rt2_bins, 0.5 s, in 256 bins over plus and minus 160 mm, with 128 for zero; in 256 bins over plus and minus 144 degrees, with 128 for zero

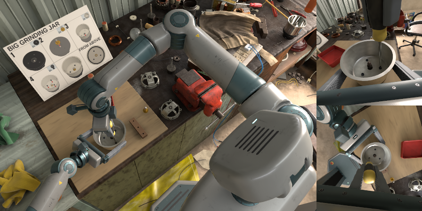R 507 81 204, -1 -2 -100, 76 -65 0, 29. L 542 74 69, 16 -85 -50, -98 -18 0, 122. Base. Camera 109 201 1080, 35 -33 -88, -68 -73 0

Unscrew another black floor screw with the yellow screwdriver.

0 127 128 132 128 128 74 255 128 128 128 128 128 128 33 128 128 128
